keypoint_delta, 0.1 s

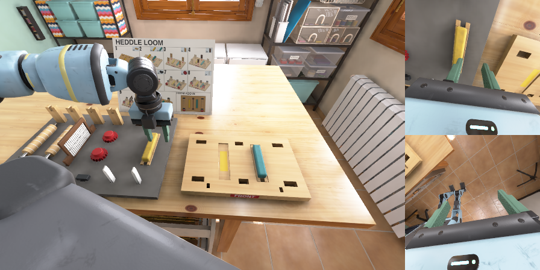R 449 204 0, 0 100 0, 91 0 -40, 110. L -143 395 386, 0 100 0, 100 0 -6, 44. Base. Head 24 45. Camera 474, 0 71 71, 100 0 0

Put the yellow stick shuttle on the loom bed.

R500500500501501500501500500 L468509506498500500498500500 B500500500
